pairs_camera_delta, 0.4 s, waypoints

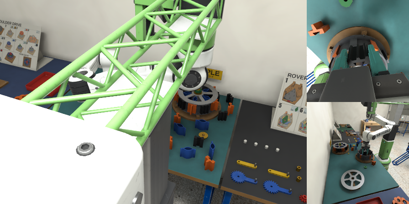R -204 -24 1417, 0 79 61, 63 -47 61, 45. Base. Camera 984, 0 -80 -60

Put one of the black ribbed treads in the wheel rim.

position x=-11 y=+14 z=-2 rotation rx=-0.3 ry=+0.0 rz=+0.4 grip=-12 | base forward=+0 left=+0 turn_left=+0.0
